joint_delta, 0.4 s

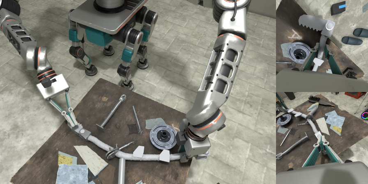R joints 105 -6 -78 66 -146 45 -5, 732 261 72, 33 68 -65, 90 -43 1, 0. L joints -43 108 64 70 120 -73 -39, 642 676 39, 1 0 -100, 82 57 1, 22. Torso joints 5. Camera 967 628 750, -56 -25 -79, -45 89 4

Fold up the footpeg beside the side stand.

R527556484557480599531500 L500500500501501497494478
